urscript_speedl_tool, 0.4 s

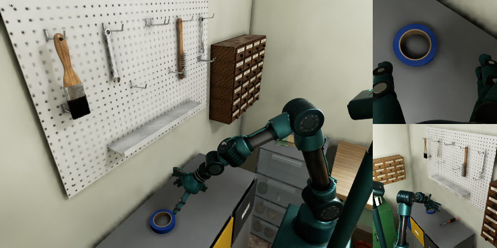R -62 757 747, -63 77 7, 2 -7 100, 126, tips 0 -76 144, 35 102 129, 12 74 147, -12 74 147, -35 102 129. Camera 878, -1 47 88, 100 3 0

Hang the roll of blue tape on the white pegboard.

speedl(in_tool([0.043, -0.090, 0.108, 0.02, -0.10, 0.09]), a=5)
rq_move(0)
set_thumb([0.000, 0.000, 0.000])
set_index([0.000, 0.000, 0.000])
set_middle([0.000, 0.000, 0.000])
set_ring([0.000, 0.000, 0.000])
set_little([0.000, 0.000, 0.000])
